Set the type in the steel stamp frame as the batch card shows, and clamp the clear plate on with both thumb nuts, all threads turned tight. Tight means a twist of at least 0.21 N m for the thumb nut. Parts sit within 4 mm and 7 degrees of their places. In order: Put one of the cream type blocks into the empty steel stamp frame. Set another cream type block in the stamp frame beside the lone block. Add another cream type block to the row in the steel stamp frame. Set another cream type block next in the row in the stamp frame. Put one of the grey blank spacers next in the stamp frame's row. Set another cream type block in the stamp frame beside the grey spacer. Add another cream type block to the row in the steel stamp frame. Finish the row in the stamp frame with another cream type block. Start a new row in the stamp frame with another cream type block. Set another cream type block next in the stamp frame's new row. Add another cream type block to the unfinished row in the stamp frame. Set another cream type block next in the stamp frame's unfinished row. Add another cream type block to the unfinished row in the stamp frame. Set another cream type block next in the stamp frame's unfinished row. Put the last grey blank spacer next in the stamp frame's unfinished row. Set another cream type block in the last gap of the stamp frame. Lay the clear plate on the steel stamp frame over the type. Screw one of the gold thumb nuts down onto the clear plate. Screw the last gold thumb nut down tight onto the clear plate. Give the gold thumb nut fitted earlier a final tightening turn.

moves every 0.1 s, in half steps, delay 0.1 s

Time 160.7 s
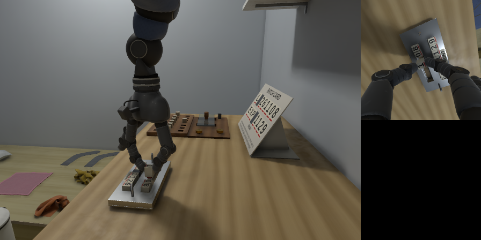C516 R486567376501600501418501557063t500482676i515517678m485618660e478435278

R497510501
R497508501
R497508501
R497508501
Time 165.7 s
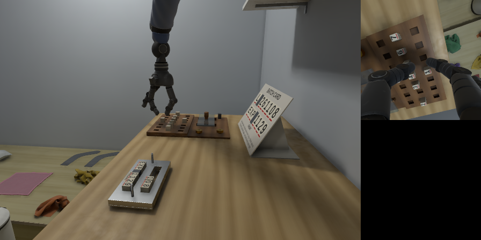C516 R484564505500600499414500551071t500476677i515521678m485618660e504425414

R496514531
R498512510
hold
hold
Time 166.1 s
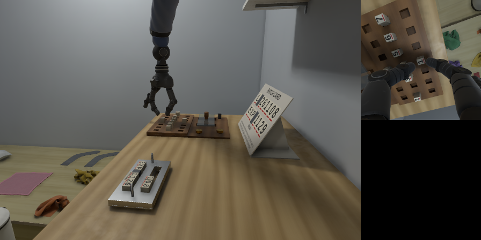C516 R484567511500600499414501551071t500476677i515521678m485618660e502426419

hold
R498496499
hold
R499496497
hold
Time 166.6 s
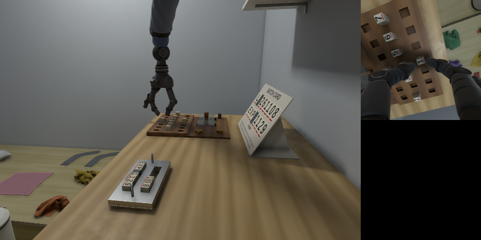C516 R484567511500600499414500551071t500476677i515521678m485618660e502426418

hold
R497496497
hold
hold
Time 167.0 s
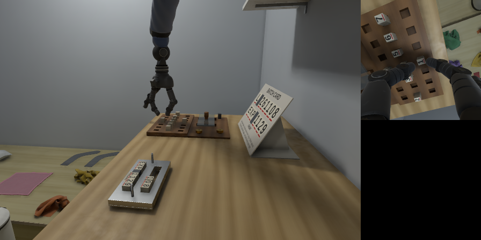C516 R484567511500600499414500551071t500476677i515521678m485618660e502426418

R498506499
R498516499
R498520499
R496518498
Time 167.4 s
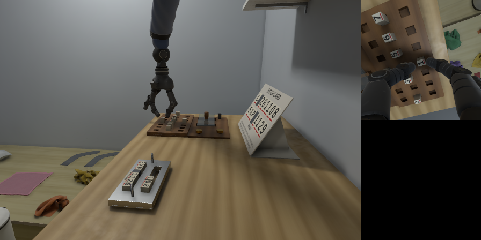C516 R484570511500600499414501551071t500476677i515521678m485618660e502427419

R496514498502498501500
R496508498
hold
hold
